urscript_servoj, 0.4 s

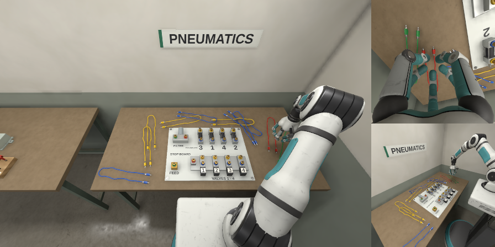R joints 37 51 79 -3 55 -49, 544 -378 174, -9 2 -100, 97 23 -8, 28, tips 0 -24 146, 20 -7 145, 13 17 145, -13 17 145, -20 -7 145. Torso joints 842. Base. Camera 20 184 933, 64 0 -77, 0 -100 0
servoj([0.6482, 0.8819, 1.3785, -0.0459, 0.9669, -0.8495])
rq_move(209)
set_thumb([0.000, -0.024, 0.146])
set_index([0.020, -0.007, 0.145])
set_middle([0.013, 0.017, 0.145])
set_ring([-0.013, 0.017, 0.145])
set_little([-0.020, -0.007, 0.145])
set_torso([0.842])
set_base([0.000, 0.000, 0.0000])

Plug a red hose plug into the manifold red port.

servoj([0.6481, 1.0038, 1.2364, -0.0428, 0.9968, -0.6288])
rq_move(202)
set_thumb([0.000, -0.024, 0.147])
set_index([0.023, -0.008, 0.146])
set_middle([0.015, 0.020, 0.146])
set_ring([-0.015, 0.020, 0.146])
set_little([-0.023, -0.008, 0.146])
